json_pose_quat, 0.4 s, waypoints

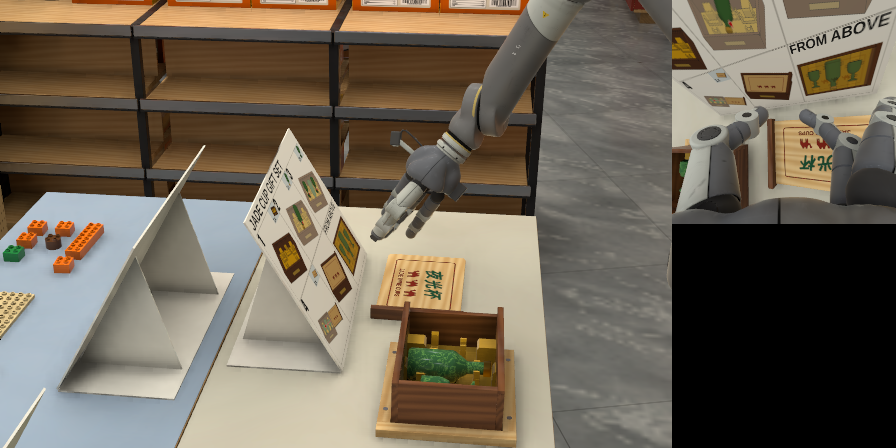R 686 49 136, 45 48 -75, 30 -87 -38, 42, tips 0 -34 175, 30 121 160, 0 32 178, -30 123 159. Camera -160 1518 951, 49 -76 -43, -84 -54 -1
{"arm": {"position": [0.686, 0.049, 0.136], "rotation": [0.233, -0.931, -0.094, -0.265], "gripper": 0.042, "thumb": [0.000, -0.034, 0.175], "index": [0.030, 0.121, 0.160], "middle": [0.000, 0.032, 0.178], "ring": [-0.030, 0.123, 0.159]}}

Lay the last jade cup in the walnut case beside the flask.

{"arm": {"position": [0.800, -0.069, 0.115], "rotation": [0.220, -0.850, -0.133, -0.459], "index": [0.030, 0.125, 0.156], "middle": [0.000, 0.031, 0.178], "ring": [-0.030, 0.125, 0.157]}}
